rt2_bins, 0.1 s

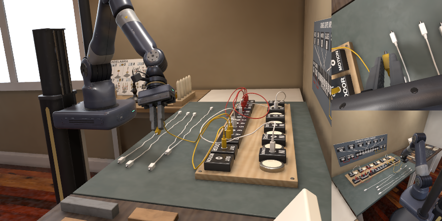R 470 -350 930, 16 -53 -83, -97 4 -22, 12. Base. Camera 815 -1194 1187, -34 91 -22, 94 33 -7

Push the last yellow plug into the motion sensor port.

0 138 121 134 144 122 116 255 128 128 128
